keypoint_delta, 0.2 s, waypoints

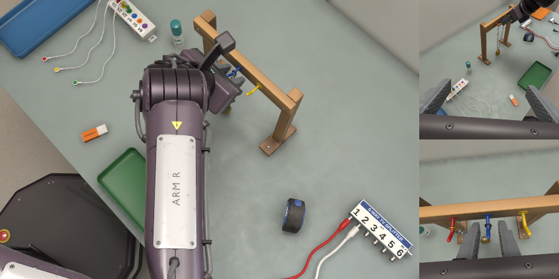R 15 747 338, 45 78 43, 69 0 -73, 26. L -416 562 453, 77 63 -6, -12 5 -99, 110. Camera 1005, -3 96 28, 100 3 0

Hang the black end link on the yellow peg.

R500500501512500486486500513 L500500500
